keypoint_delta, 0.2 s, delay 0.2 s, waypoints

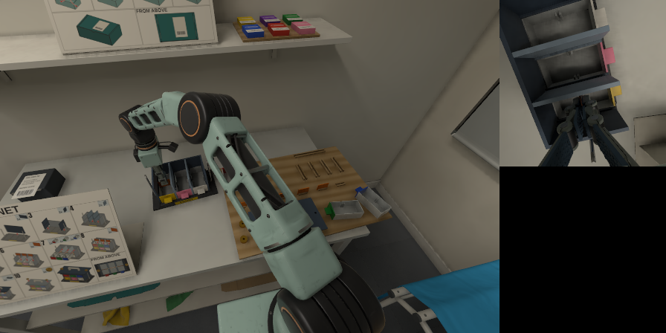R -337 651 532, 0 100 -1, 33 0 -94, 2. Base. Head -12 47. Camera 740, 0 73 68, 100 0 0

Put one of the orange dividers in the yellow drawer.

R500510500502500495499500504 B500500500
